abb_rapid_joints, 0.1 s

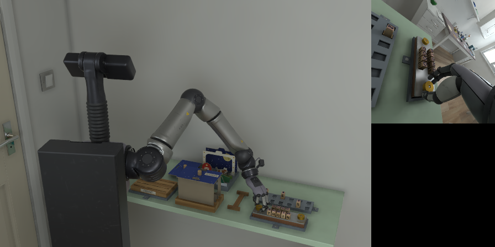R joints 133 20 -50 106 -23 -35 115, 234 -536 42, 1 -1 -100, -82 -58 0, 28, tips 12 19 105, 20 60 106, 5 59 106, -8 36 47. Torso joints 706. Base. Camera -1167 -472 917, 92 14 -36, 15 -99 -1
MoveAbsJ [133.3,20.4,-50.1,105.5,-23.0,-34.5,115.0], vmax, fine, tool0;
g_MoveTo 28.2;
Set_thumb [12.1,18.5,104.6];
Set_index [20.2,59.8,105.5];
Set_middle [4.5,58.8,105.6];
Set_ring [-8.2,35.9,46.9];
Set_torso [706.0];
Set_base [0.0,0.0,0.0];

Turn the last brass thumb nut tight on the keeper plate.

MoveAbsJ [132.4,14.6,-55.7,118.9,-38.2,-2.6,101.8], vmax, fine, tool0;
g_MoveTo 35.7;
Set_thumb [12.1,16.2,104.6];
Set_index [20.2,63.8,105.4];
Set_middle [4.5,64.4,105.6];
Set_ring [-8.2,33.8,52.6];
Set_base [0.0,0.1,0.0];
